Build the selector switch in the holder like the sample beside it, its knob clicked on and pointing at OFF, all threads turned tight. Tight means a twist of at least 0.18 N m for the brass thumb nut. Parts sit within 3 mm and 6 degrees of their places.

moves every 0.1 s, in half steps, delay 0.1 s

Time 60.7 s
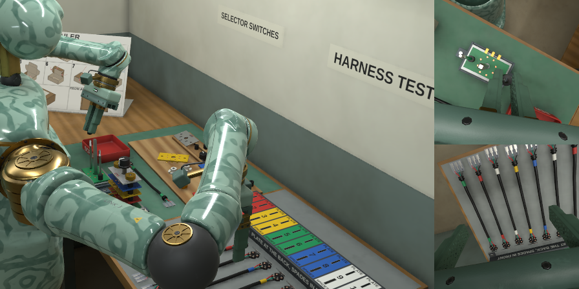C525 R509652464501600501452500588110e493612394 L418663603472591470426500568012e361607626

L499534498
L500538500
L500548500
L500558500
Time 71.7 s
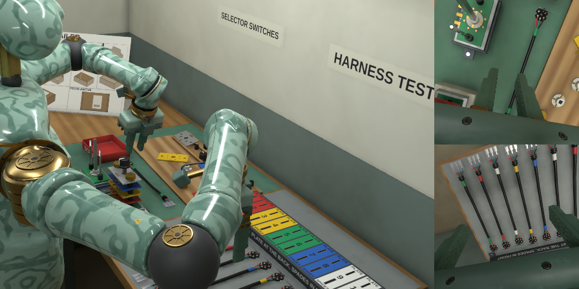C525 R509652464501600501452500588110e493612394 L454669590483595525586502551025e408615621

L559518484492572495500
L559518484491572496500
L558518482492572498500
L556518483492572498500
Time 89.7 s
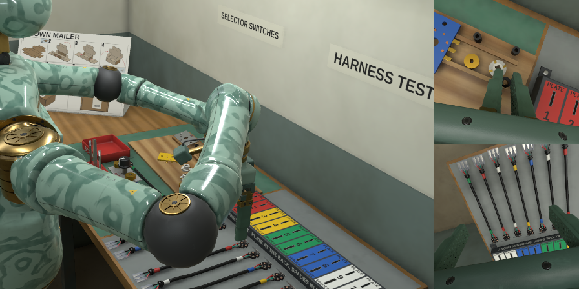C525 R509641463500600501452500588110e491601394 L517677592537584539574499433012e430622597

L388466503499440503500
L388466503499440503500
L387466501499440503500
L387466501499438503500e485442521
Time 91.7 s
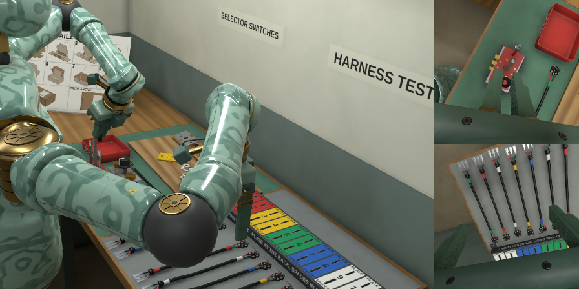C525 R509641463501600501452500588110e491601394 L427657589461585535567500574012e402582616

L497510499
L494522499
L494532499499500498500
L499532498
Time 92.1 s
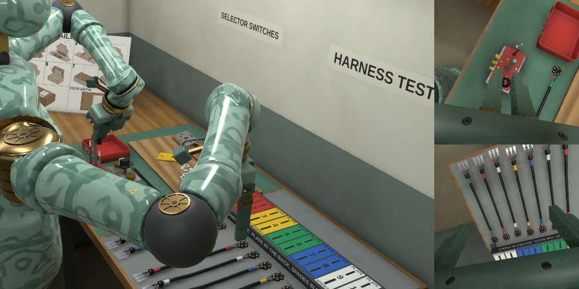C525 R509641463501600501452500588110e491601394 L427661589461585535567500574012e402585617

L499528498
L499526498
L499536498
L500548500
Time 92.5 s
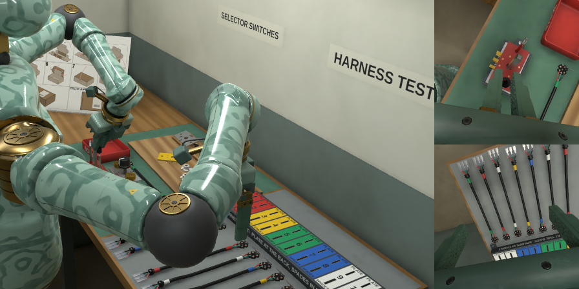C525 R509641463501600501452500588110e491601394 L427668589461585535567500574012e404590617

L499556498
L497562499
L499552498
L499538498
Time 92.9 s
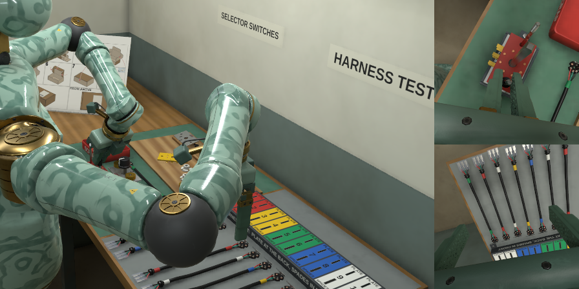C525 R509641464500600501452500588110e491601394 L427680589461585535567500574012e407598617

L499522498
hold
hold
hold
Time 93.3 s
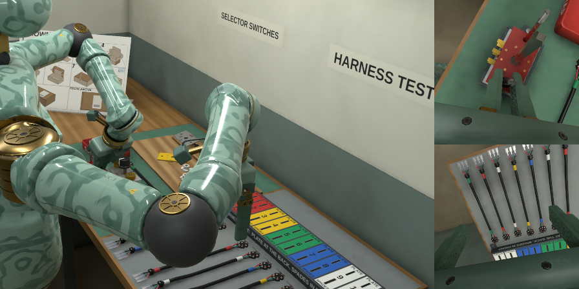C525 R509641463501600501452500588110e491601394 L427683589461585535567500574012e407601617

hold
L499498498500500500516
hold
hold
hold
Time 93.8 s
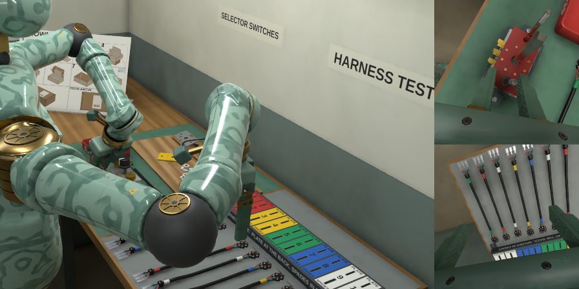C525 R509641463501600501452500588110e491601394 L427682589461585535568500574028e407600617

L500494500
L498472501e489486505
L498444501
L497416502
L502404506500502500500
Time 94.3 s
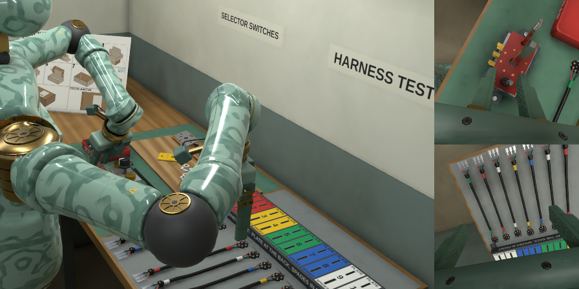C525 R509641463501600501452500588110e491601394 L427675589462585535568500574028e404593618

L523422525498514501500
L550454549499528503500
L569492568501542502500
L580518577500550500500
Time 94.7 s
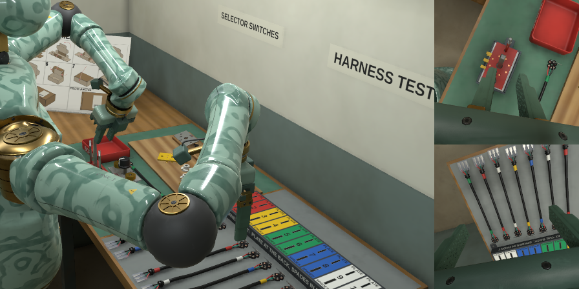C525 R508641463501600501452500588110e491601394 L433661596466585539577501564028e401588618

L582530581500556500500e488572519
L582530581502558499500e486574516
L584530580502558499500
L585530578501558497500
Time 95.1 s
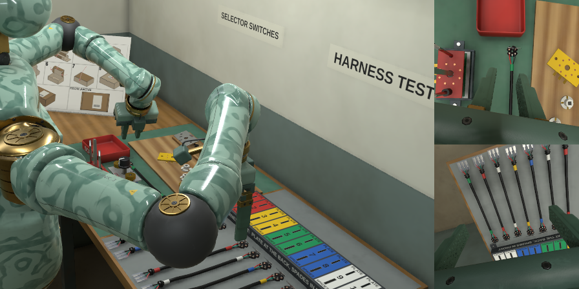C525 R509641464501600501452500588110e491601394 L450666612483585549596502530028e399602621

L584532577501558497500
L584530577501558497500
L584530577501558497500
L583530575501558497500
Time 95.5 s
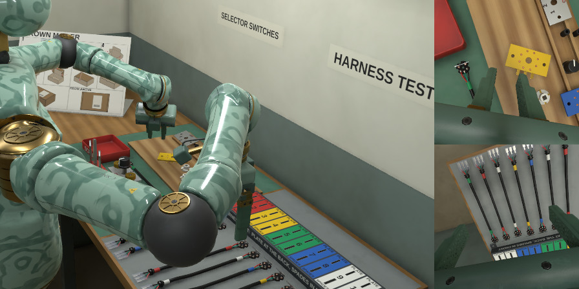C525 R509641463501600501452500588110e491601394 L468673628504586551599502490028e398613621

L585530574501560497500
L585530574501560497500
L584530572500558496500
L580528570501552494500
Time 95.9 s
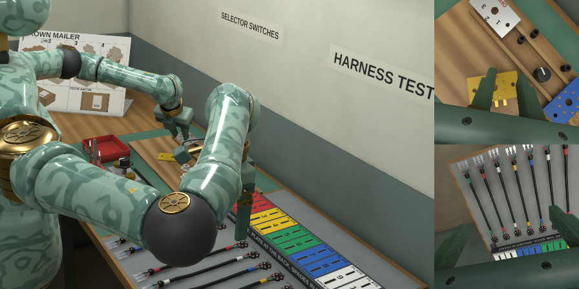C525 R509641463501600501452500588110e491601394 L485679644524586545587501451028e402619619

L568524559502538496500
L551518546502524499500
L528510525
L511504510
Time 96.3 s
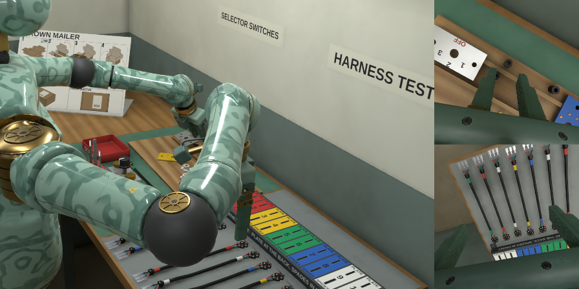C525 R509641463501600501452500588110e491601394 L497684655534586537573501432028e411622613

L501500502
L500500500501500497500
hold
hold
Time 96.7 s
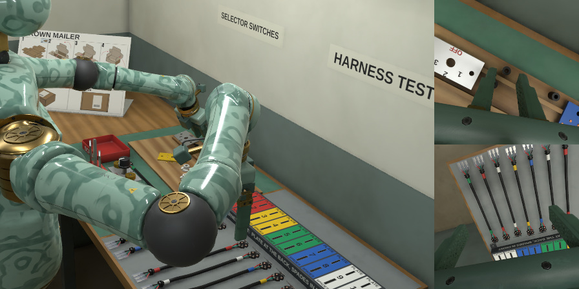C525 R509641463501600501452500588110e491601394 L498684656535586537573500431028e411623613

L507512507502500499500
L516526514
L516532514502500499500
L511530510
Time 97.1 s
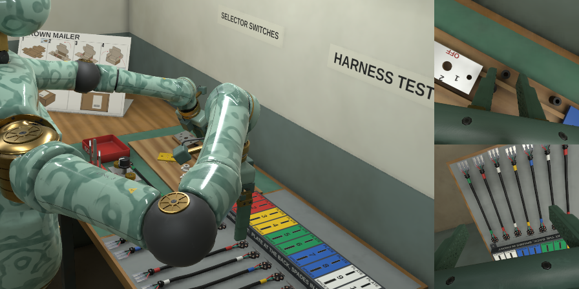C525 R509641463501600501452500588110e491601394 L500688658536585538573500431028e416625609

L504518507
hold
hold
hold
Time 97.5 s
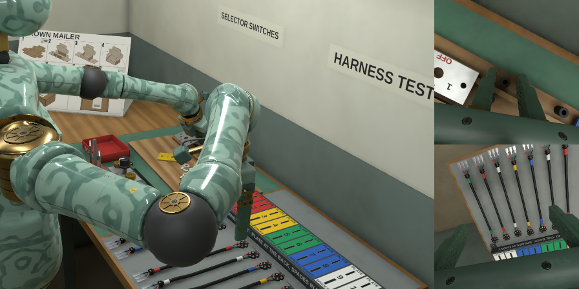C525 R509641463501600501452500588110e491601394 L501691659536585538573500431028e418626607

L500500500500500500481
hold
hold
L499498498
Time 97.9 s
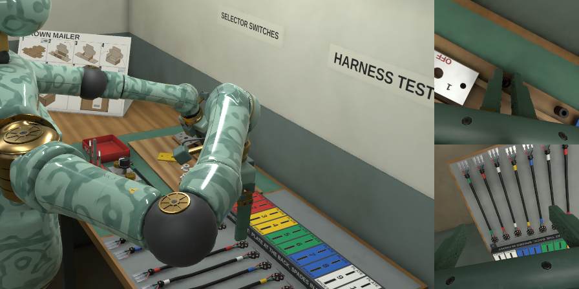C525 R509641463501600501452500588110e491601394 L501691659536585538573500431013e418627607

L499484498
L496458498500496500496
L483434492500482500504e472460534
L460424482500458500500
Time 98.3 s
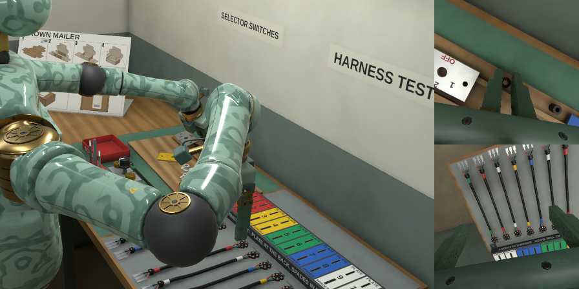C525 R509641463500600501452500588110e491601394 L500684658534585540576500435013e415622611

L439432470500440500500
L424448463500430500500
L417464458499426503500
L416470457499424503500
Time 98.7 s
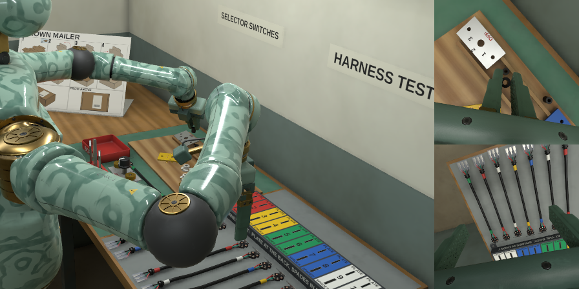C525 R509641463500600501452500588110e491601394 L486672651513585551597499476013e407615617

L416470454499426503500e496470505
L416470454499426503500e498464504
L417470451499426503500
L416472449499424503500
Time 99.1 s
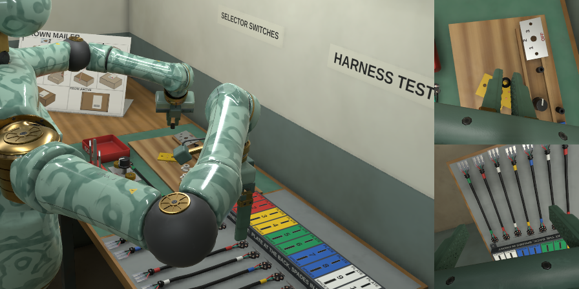C525 R508641463500600501452500588110e491601394 L469666641486585551596499528013e406609618

L417470448499424503500
L417470448499424503500
L418470445499424503500
L417470444498424501500
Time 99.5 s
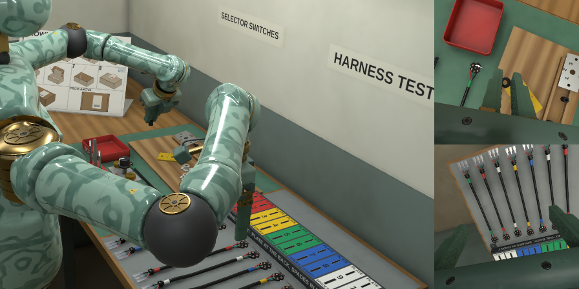C525 R509641463500600501452500588110e491601394 L453660630462585537569499573013e403598619

L419472443498426501500
L419476443498426501500
L420480442499424503500
L421486439497424502500
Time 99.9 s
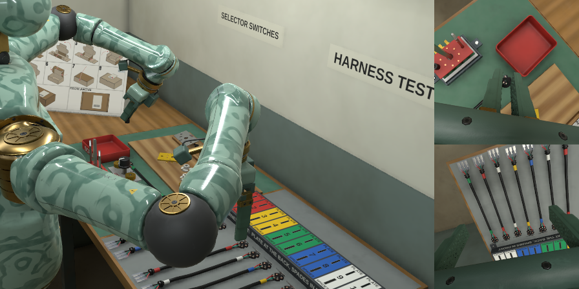C525 R509641463500600501452500588110e491601394 L436656618449585513523499597013e396588620

L422490436497426502500
L419496436498430501500e421498517
L429504443498444501500e425514517
L451516460498466501500e449526513
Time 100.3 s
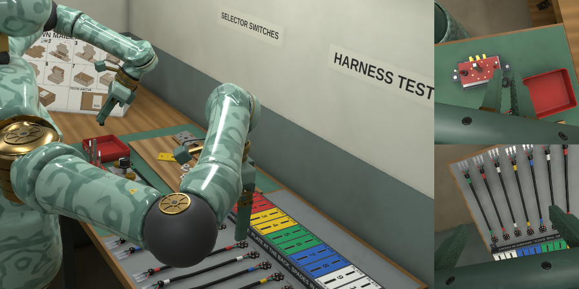C525 R508641463500600501452500588110e491601394 L421655606449585487476500597013e380586623

L474518478e474518507
L490510492
L498502497500498500500
hold
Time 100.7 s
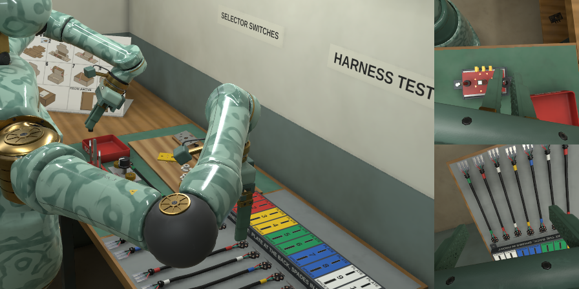C525 R509641463500600501452500588110e491601394 L417657603450585484470500595013e377589624

hold
L497508499
L494520499
L494530499
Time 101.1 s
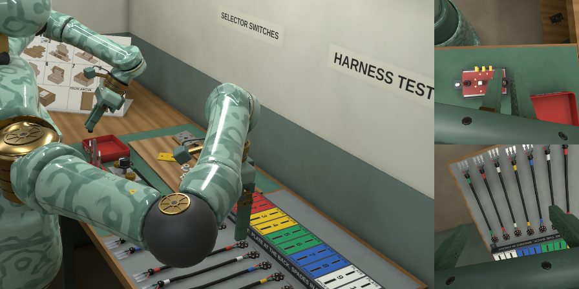C525 R509641463501600501452500588110e491601394 L417659603450585484470500595013e377590624

L496534498
L499530498
L500526500
L500534500499500498500
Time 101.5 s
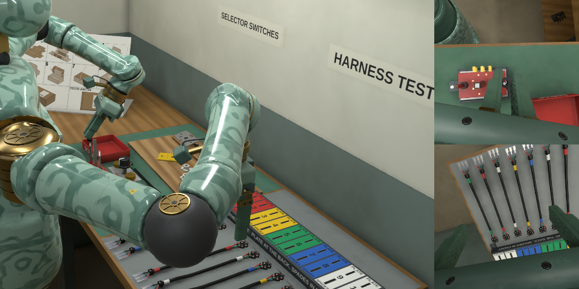C525 R509641463501600501452500588110e491601394 L417666603449585484470500595013e378593625

L499548498
L499556498
L500556500
L500550500
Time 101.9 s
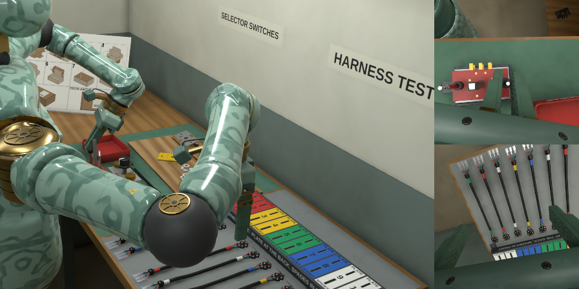C525 R509641463501600501452500588110e491601394 L417676602450585483470501595012e380597625

L499540498
L499522498
hold
hold
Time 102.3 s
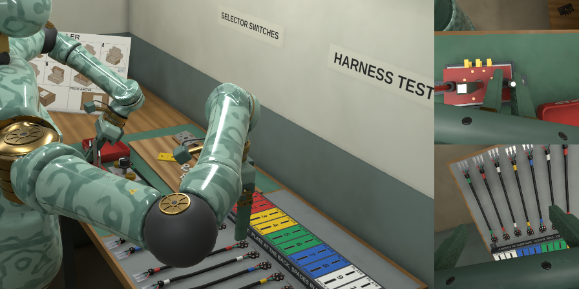C525 R509641463501600501452500588110e491601394 L417682603450585484470501595012e382602626

L499500498500500500510
L499500498500500500509
hold
hold
L498494501
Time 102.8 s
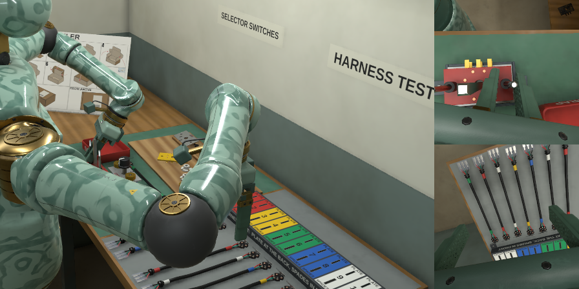C525 R509641463501600501452500588110e491601394 L417683602450585484470501595021e382602626

L498470501
L500442500
L500414500
L504402502
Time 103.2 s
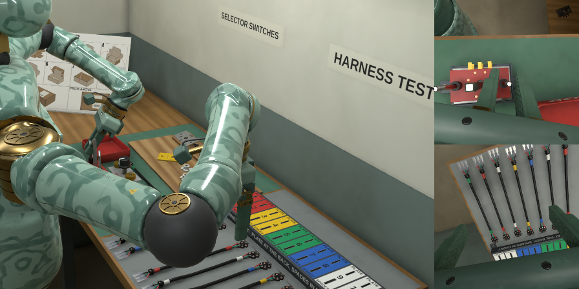C525 R509641463501600501452500588110e491601394 L417672602450585484470501595021e379596625

L529414501501496497500
L559442500501490494500
L587486499505486492500
L602524499505482490500
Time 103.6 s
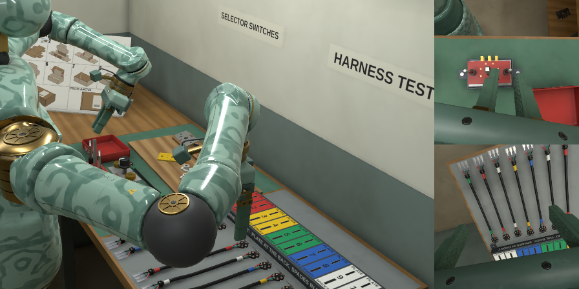C525 R508641463501600501452500588110e491601394 L428660603455587482464501593021e385589623

L606544499506482487500
L607546501506482487500
L607546501508482486500
L609546500508482486500
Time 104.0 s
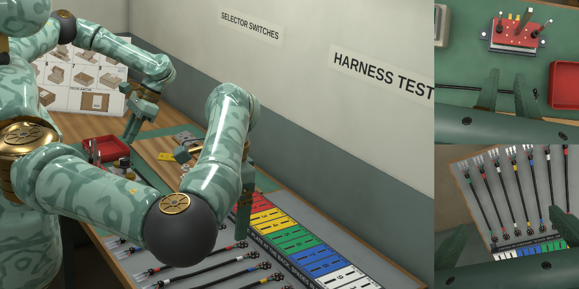C525 R509641463501600501452500588110e491601394 L450669603464591480452500588021e401595619

L609546500509482485500
L607546501509482485500
L607544501509482485500
L605542502509484487500
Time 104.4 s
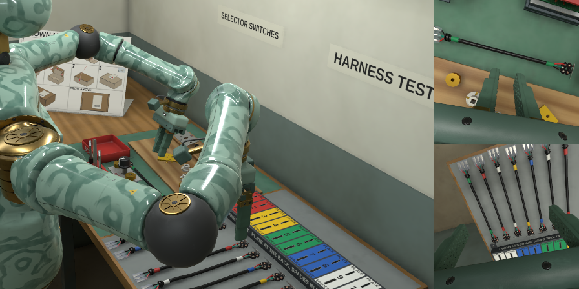C525 R509641463501600501452500588110e491601394 L472678603475595482441500581021e417602611

L591538501508488490500e564552445
L568530499506492494500
L536518501
hold
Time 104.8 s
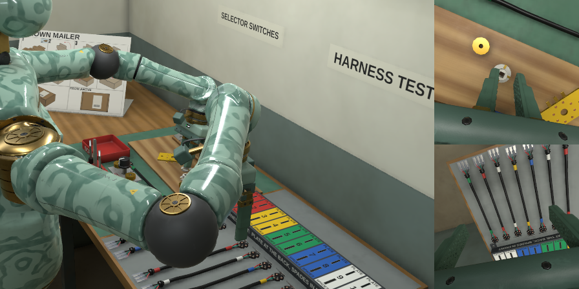C525 R509641463501600501452500588110e491601394 L487684603480596483436500577021e429611601

L501502502501500497500
L498500501
hold
hold
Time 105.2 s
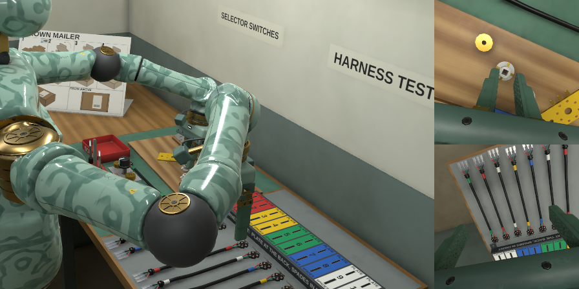C525 R509641463501600501452500588110e491601394 L487684603481597483436500577021e429611601

L499510498502500499508
L498520497
L496528498502500499500
L498526497
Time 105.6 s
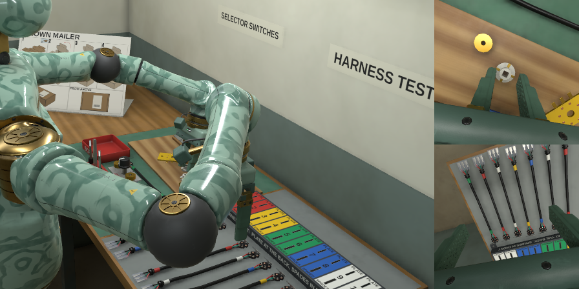C525 R509641463501600501452500588110e491601394 L487688603481597484436500577029e429613601

L496526498
L496522498
L496512498
hold
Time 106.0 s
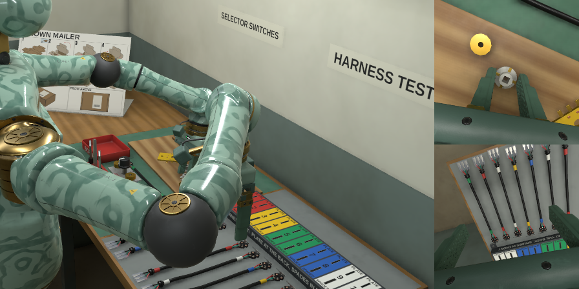C525 R509641463501600501452500588110e491601394 L486692602481597484436500577029e429615601

hold
hold
L500500500500500500484
hold
hold
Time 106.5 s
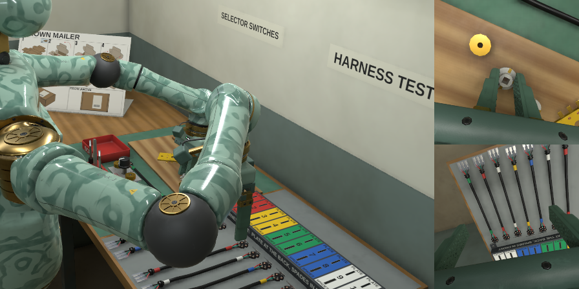C525 R509641463501600501452500588110e491601394 L486692602481597484436500577017e429616601

L500500500500500500494
L497484499
L494460499
L475440497500498500500
L444434493500496500500
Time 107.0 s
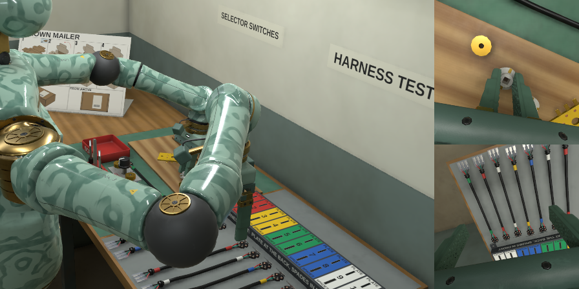C525 R509641463500600501452500588110e491601394 L486689602481597485436500577017e428613602

L418436490500494500500e420432565
L405440489498494501500
L402444487497494502500
L403446486497494502500
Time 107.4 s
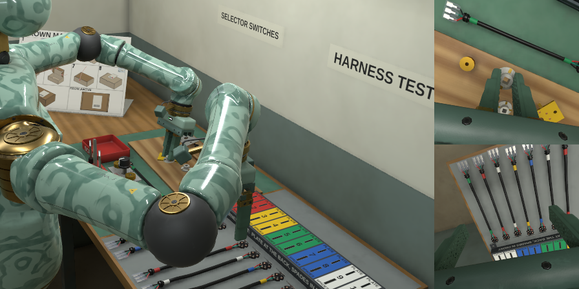C525 R509641463500600501452500588110e491601394 L469674600483597484433500574017e407598617

L403444486499492503500
L402444487499492503500
L402448487499494503500
L400454488499494503500
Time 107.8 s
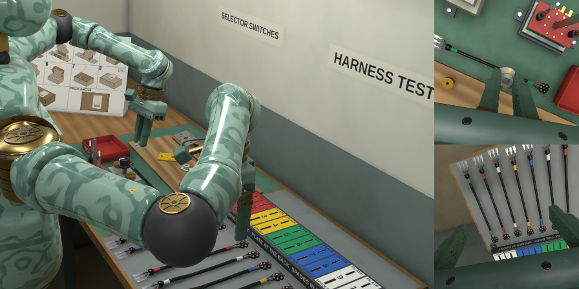C525 R509641463500600501452500588110e491601394 L452664598484597484430500571017e393592622

L399462486499494503500
L396476485498494504500
L410492489
L438510492498498501500
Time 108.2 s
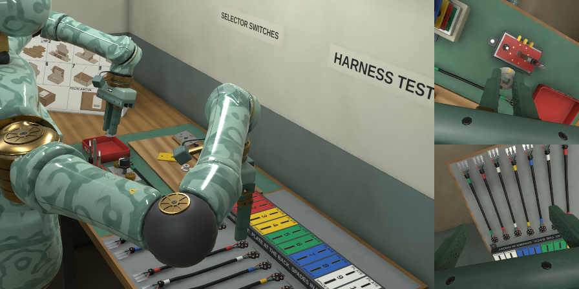C525 R509641463500600501452500588110e491601394 L429657595484597482427500568017e367592625

L468516494
L487510499
hold
hold
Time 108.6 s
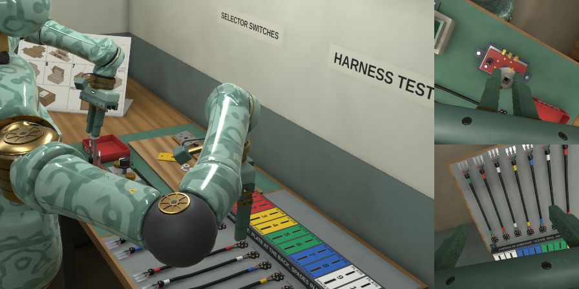C525 R509641463500600501452500588110e491601394 L422659594484597482426500568017e363594625

hold
L501506502
L502512506
L502516506
L499518503
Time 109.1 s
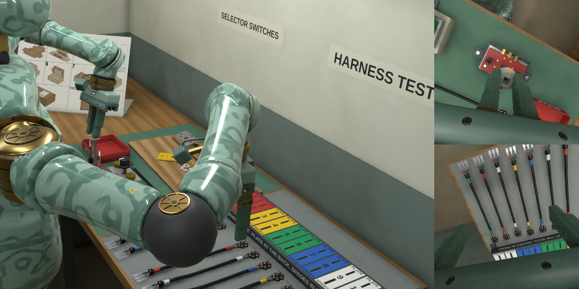C525 R509641463501600501452500588110e491601394 L423661595484597482426500568017e364595625

L499528498
L499542498500500500500
L499552498
L499556498
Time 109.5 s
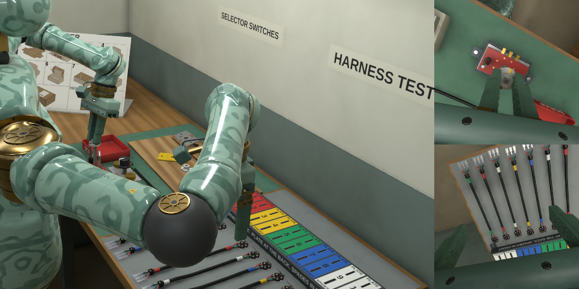C525 R509641463501600501452500588110e491601394 L423668595483597482426500568017e365598626

L499556498
L499556498
L499548498
L499538498
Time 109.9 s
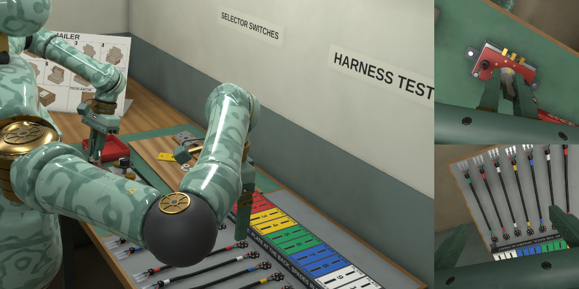C525 R509641463501600501452500588110e491601394 L423680595483597482426500568017e368602626

L499520498
L499506498
L499500498498500501500
hold
